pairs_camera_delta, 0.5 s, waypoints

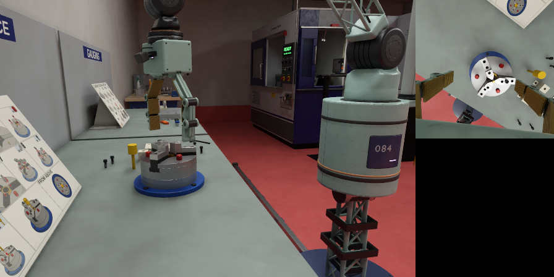R -102 -9 763, 1 97 23, -59 -17 79, 176. Camera 307, -1 -98 -22

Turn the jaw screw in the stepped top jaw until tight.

position x=+5 y=+40 z=+3 rotation rx=-0.5 ry=-2.4 rz=-0.7
